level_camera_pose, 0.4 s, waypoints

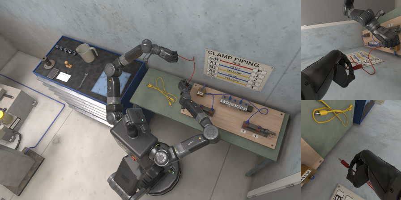R 56 1429 875, 62 41 66, -76 12 64, 0, tips 18 38 107, 20 51 108, 6 45 62, -10 43 56, -22 42 51. L -14 1165 929, 73 55 41, -50 3 87, 0, tips 17 -38 108, 19 -51 108, 7 -45 63, -10 -43 56, -22 -42 51. Base. Camera 1594, -15 87 46, 99 16 0
R514857469562541566424512564000t500500500i500500500m500500500r500500500l500500500 L497791482573555541450503587000t500500500i500500500m500500500r500500500l500500500 B500500500

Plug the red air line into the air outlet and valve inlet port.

R530840461562544565424511564000t501511494i502488492m500500501l501499501 L504805479577546543449505586000t502488493i502511492m500499499r500500499
